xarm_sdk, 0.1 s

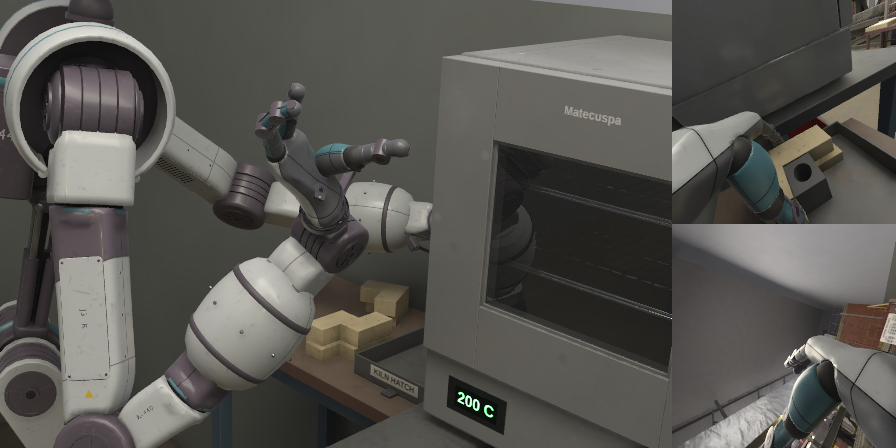R 253 -580 1410, 22 -80 56, -90 6 43, 119, tips 21 -14 152, 30 130 154, 6 130 155. L 708 -144 860, -15 -16 -98, -27 96 -11, 97, tips 21 0 153, 30 -119 155, 5 -116 154. Base. Camera -157 -1570 1642, 36 88 -31, 93 -37 3
right.set_servo_cartesian([253.0, -580.1, 1409.8, 37.8, -45.1, 57.5])
right.set_gripper_position(850)
right.move_thumb(21.3, -13.6, 151.9)
right.move_index(29.9, 129.6, 153.6)
right.move_middle(5.8, 130.3, 154.5)
left.set_servo_cartesian([708.0, -143.9, 859.8, -173.6, -10.8, -165.4])
left.set_gripper_position(694)
left.move_thumb(21.4, 0.0, 153.3)
left.move_index(29.6, -119.0, 154.7)
left.move_middle(5.4, -116.2, 154.2)
base.move(0.0, 0.0, 0.0)

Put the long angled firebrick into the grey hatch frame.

right.set_servo_cartesian([252.8, -579.8, 1410.4, 37.8, -45.1, 57.6])
right.move_thumb(21.2, -13.5, 151.9)
right.move_index(30.0, 129.5, 153.6)
right.move_middle(5.7, 130.2, 154.5)
left.set_servo_cartesian([707.8, -143.5, 870.9, -173.5, -10.9, -165.5])
left.set_gripper_position(699)
left.move_thumb(21.4, 0.0, 153.4)
left.move_index(29.6, -118.9, 154.7)
left.move_middle(5.4, -116.9, 154.2)
base.move(0.0, 0.1, 0.0)
